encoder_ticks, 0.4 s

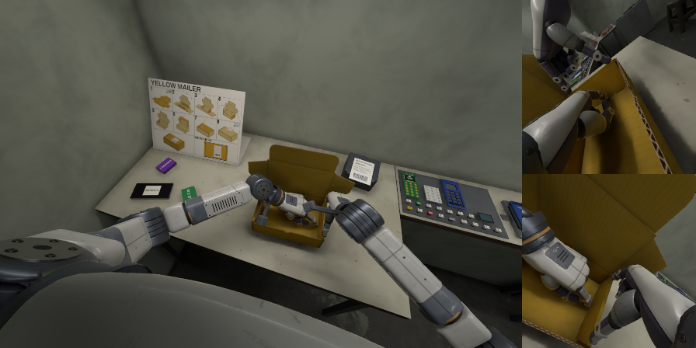R joints 23 30 -51 120 9 -84 56, 460 -83 946, 0 6 -100, 100 5 0, 74, tips 14 -14 122, 15 106 124, 6 44 74, -10 40 66, -22 39 59. L joints 27 26 -53 89 71 -49 -49, 459 -8 857, 4 -22 -98, -17 96 -22, 0, tips 32 -78 94, 28 -109 122, 5 -40 64, -10 -38 59, -22 -37 54. Torso joints 829. Head 18 52. Camera 116 23 1534, 59 19 -79, 31 -95 0
2307,2386,1468,3415,2150,1089,2685,74,14,-14,122,15,106,124,6,44,74,-10,40,66,-22,39,59,2350,2340,1445,3066,2859,1493,1494,0,32,-78,94,28,-109,122,5,-40,64,-10,-38,59,-22,-37,54,829,2254,2640

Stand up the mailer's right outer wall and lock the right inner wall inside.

2295,2385,1455,3392,2133,1114,2688,59,18,1,127,17,102,125,7,44,74,-10,41,66,-21,39,59,2349,2344,1444,3082,2836,1488,1529,0,32,-78,94,29,-103,123,5,-40,64,-10,-38,58,-22,-37,54,827,2254,2640
